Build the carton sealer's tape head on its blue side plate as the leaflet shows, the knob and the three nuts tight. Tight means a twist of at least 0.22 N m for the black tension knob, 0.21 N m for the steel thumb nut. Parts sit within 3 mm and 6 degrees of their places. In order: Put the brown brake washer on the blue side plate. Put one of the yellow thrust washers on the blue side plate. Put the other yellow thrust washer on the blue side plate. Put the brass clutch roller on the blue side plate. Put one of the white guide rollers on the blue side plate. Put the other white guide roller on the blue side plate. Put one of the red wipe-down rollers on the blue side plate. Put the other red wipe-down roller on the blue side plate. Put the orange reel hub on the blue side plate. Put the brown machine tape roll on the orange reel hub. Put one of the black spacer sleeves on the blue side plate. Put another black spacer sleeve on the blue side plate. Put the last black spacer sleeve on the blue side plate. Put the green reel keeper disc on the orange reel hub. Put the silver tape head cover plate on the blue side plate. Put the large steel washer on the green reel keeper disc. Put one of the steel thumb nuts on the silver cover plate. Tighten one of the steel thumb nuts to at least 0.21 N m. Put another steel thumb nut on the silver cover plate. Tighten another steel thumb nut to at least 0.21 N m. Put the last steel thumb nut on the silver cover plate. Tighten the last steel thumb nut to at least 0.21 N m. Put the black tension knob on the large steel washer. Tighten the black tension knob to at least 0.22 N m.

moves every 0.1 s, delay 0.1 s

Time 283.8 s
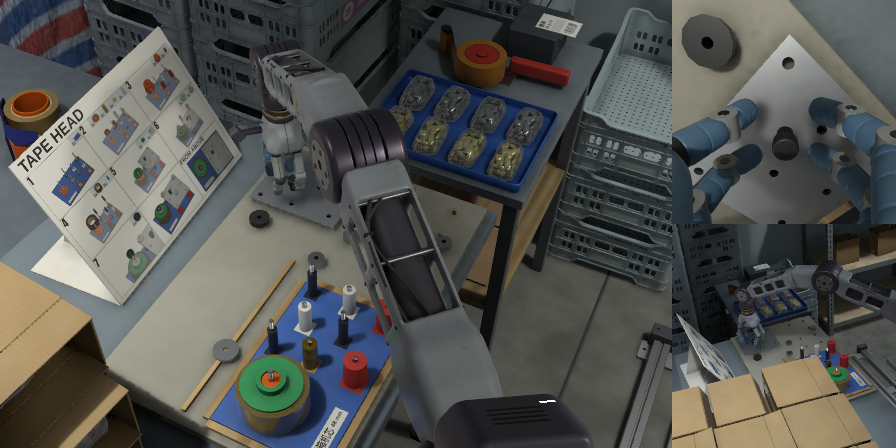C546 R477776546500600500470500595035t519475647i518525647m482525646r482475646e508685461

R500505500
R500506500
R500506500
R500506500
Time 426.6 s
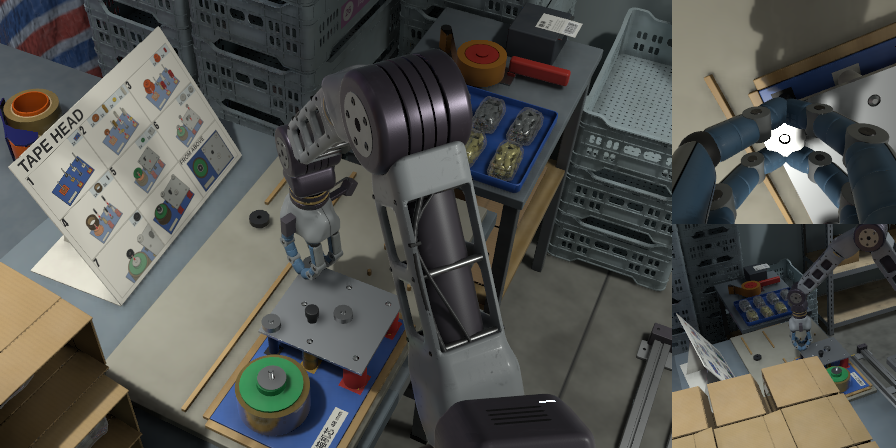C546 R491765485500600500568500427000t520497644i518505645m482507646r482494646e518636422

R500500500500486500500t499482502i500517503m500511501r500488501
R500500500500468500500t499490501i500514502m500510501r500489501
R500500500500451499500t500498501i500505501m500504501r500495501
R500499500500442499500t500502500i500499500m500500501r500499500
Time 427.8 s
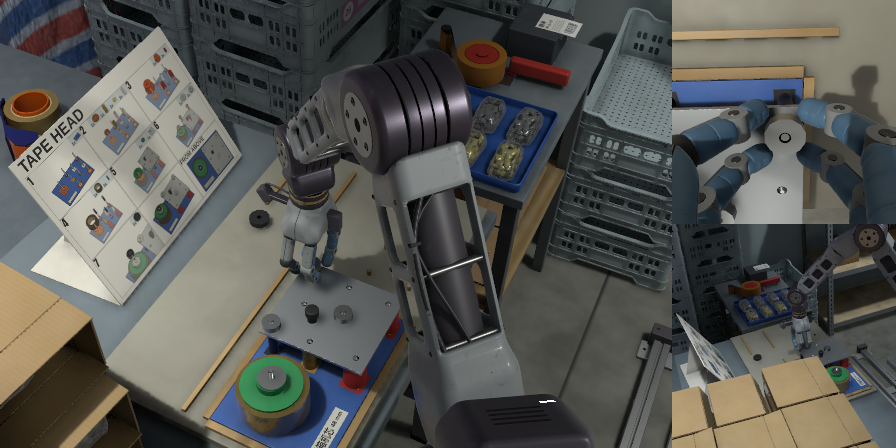C546 R491765485500600499536500593019t519482646i518517646m482517647r482483647e518636422

R500500500501440500500
R500500500500440500500t500501500
R500500500500440500500
R500501500500440500500
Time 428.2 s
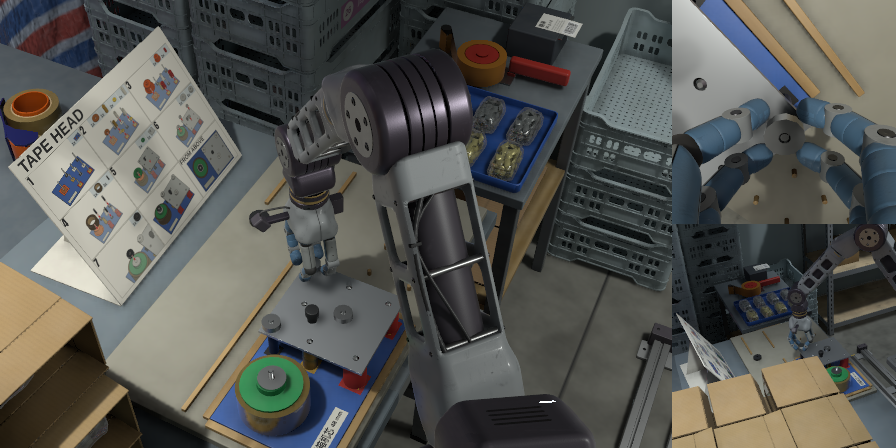C546 R491765485500600500453500588018t519483647i518517647m482517647r482483647e518636422

R500500500500440500500
R500500500500441499500
R500500500501441499500
R500500500501440500500
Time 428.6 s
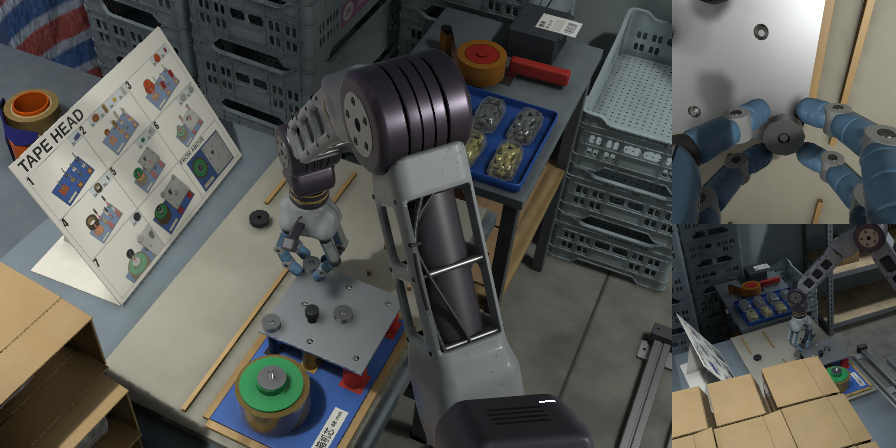C546 R491765485500600500403500523017t519483646i518517647m482517647r482483647e518636422

R500499500500440500500
R500500500500440500500
R500500500500440499500
R500500500500440499500
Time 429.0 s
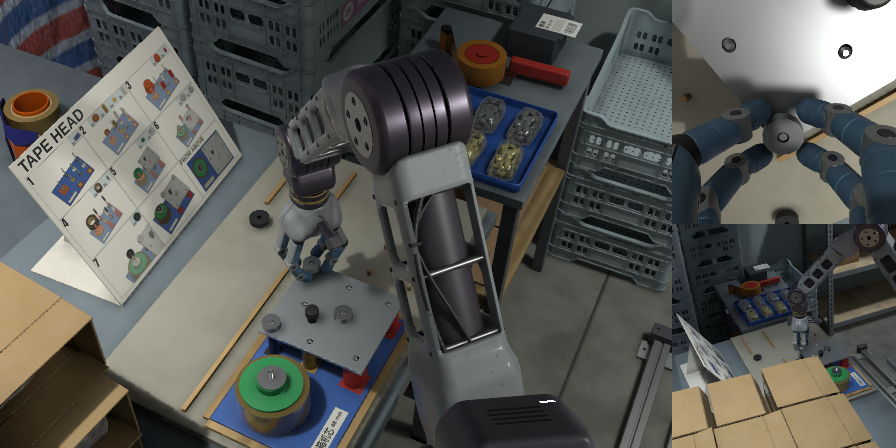C546 R491765485500600500419500441017t519483646i518517647m482517647r482483647e518636422

R500500500500440500500
R500500500500440500500
R500500500500446500500
R500500500500466500500
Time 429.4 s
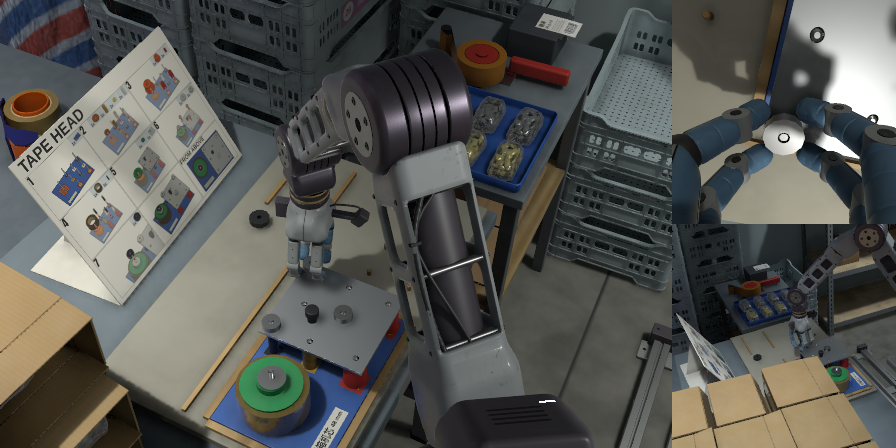C546 R491765485500600499491499400017t519483646i518517647m482517647r482483647e518636422

hold
hold
Rm500499500
R500500500501501500500t500503500i500496500m500495500r500504500
R500500500501502500500t500504500i500495500m500494500r500505500
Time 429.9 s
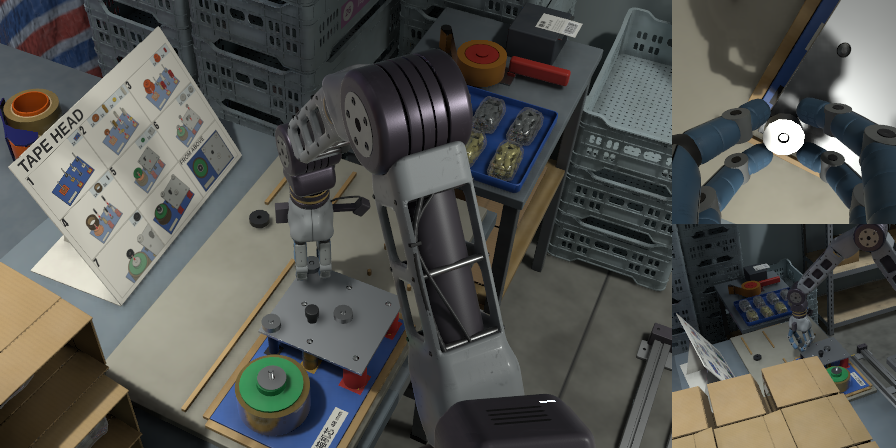C546 R491765485500600499510499401017t519483646i518517647m482517647r482483647e518636422

R500500500500504500500t500504500i500495500m500494500r500505500
R500500500499507500500t500504500i500495500m500494500r500505500
R500500500500513500500t500504500i500495500m500494499r500505500
R500500500500521500500t500504500i500495500m500494499r500505500
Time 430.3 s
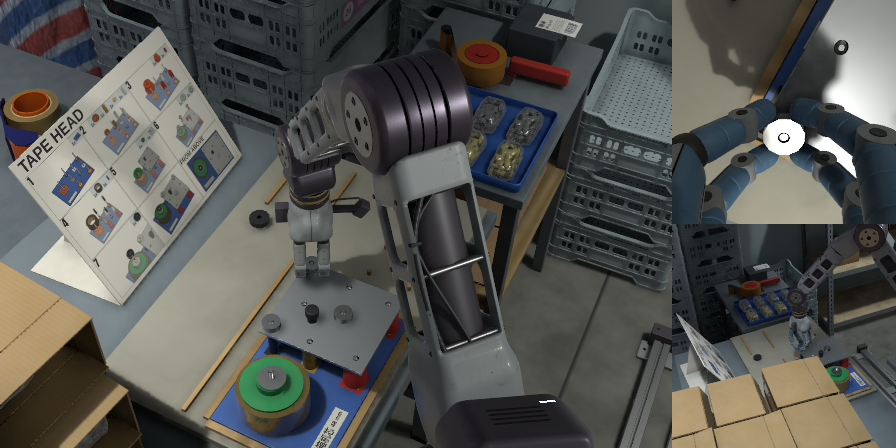C546 R491765485500600500505500400008t519488646i518512647m482511647r482488647e518636422

R500500500500535500500t500505500i500495500m500494499r500506500
R500500500500547501500t500505500i500494500
R500500500500553501500t500505500r500505499
R500501500500554501500t500505497i500492496m500491496r500509496
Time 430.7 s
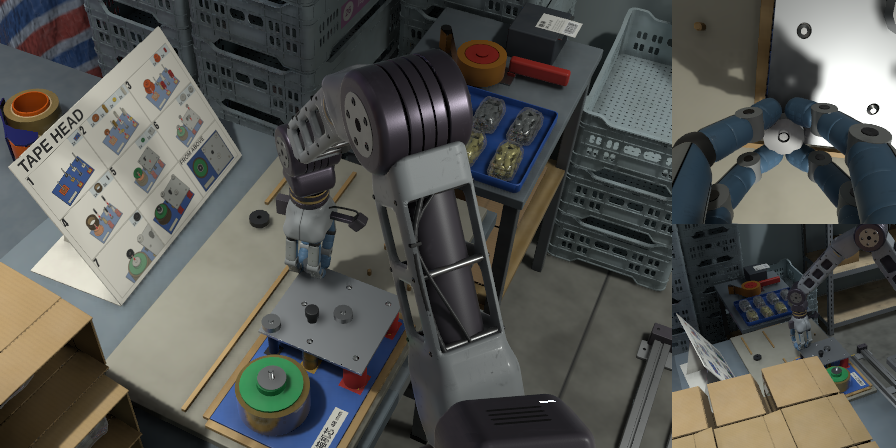C546 R491765485500600500460500409001t519491647i518509648m482508648r482492648e518636422

R500501500499554500500t500508495i500486493m500485493r500514493
R500501500499554500500t499512494i500481491m500481491r500519491
R500500500500554500500i500483492
R500500500500554501500i500483492
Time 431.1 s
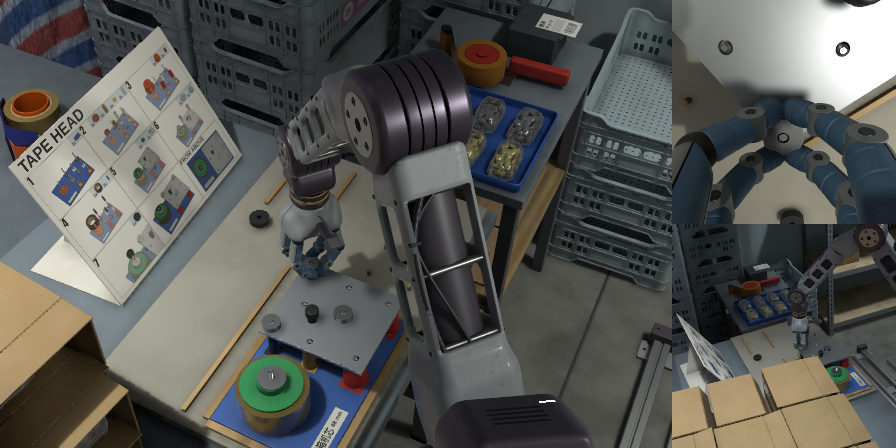C546 R491765485500600500407500462000t519493646i518506647m482506647r482494647e518636422

R500500500500555501500
R500500500500555501500
R500500500500554500500
R500500500500554501500
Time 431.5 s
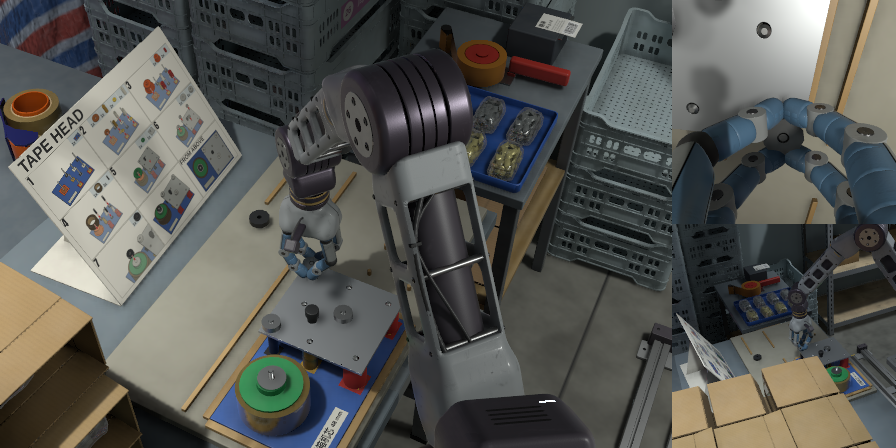C546 R491765485500600501408499538000t519494646i518506647m482505647r482495647e518636422

R500500500500554501500
R500500499500555501500
R500500499499555500500
R500500500499554500500
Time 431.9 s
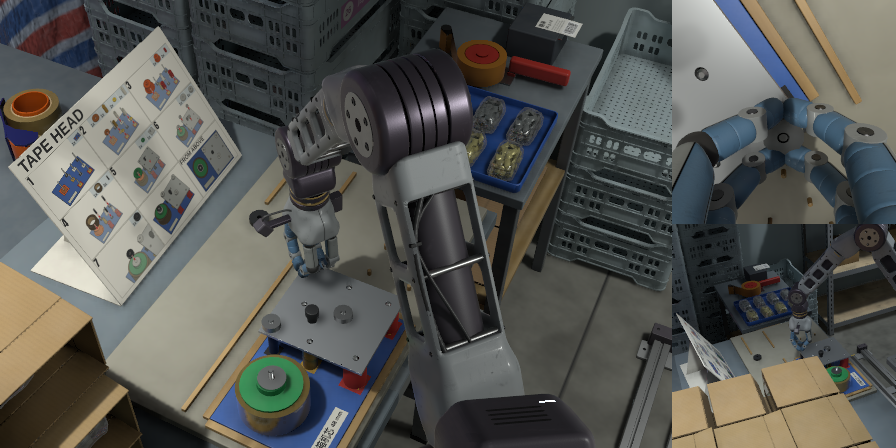C546 R491765485500600501461499592000t519494646i518506647m482505647r482496647e518636422

R500500500500554501500
R500500500500554501500
R499500500500554501500
R499500500500554500500
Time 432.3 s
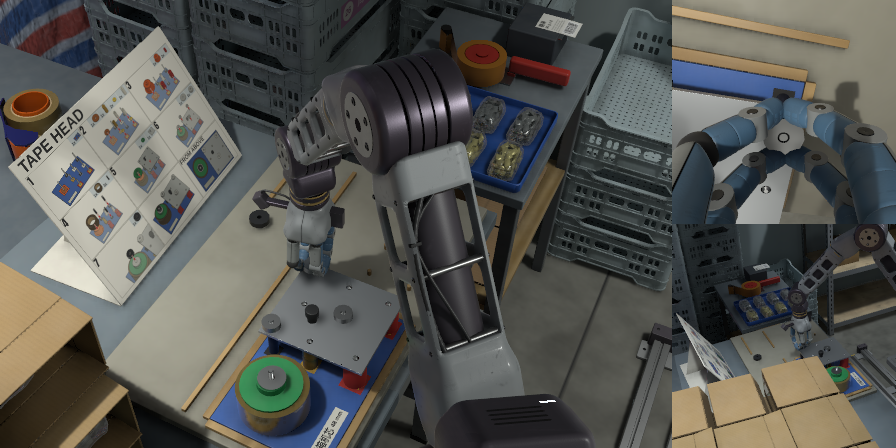C546 R491765485500600501536499593000t519494646i518506647m482505647r482496646e518636422

R499500500500555500500
R499500500500555500500
R499500500500554501500
R500500500500554501500
